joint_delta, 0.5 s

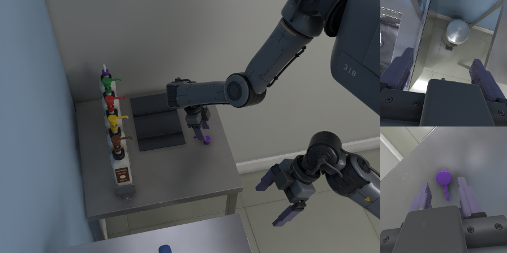R joints 25 5 88 51 68 -52 90, 173 -505 820, -18 23 -95, 79 61 0, 45. L joints 12 19 -57 131 -1 -100 45, 350 -3 1184, 47 -15 -87, -30 -96 0, 94. Torso joints 687. Base. Camera 864 371 2243, -36 -51 -78, -81 58 0

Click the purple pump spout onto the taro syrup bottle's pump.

R490522537414408545576500 B500500500
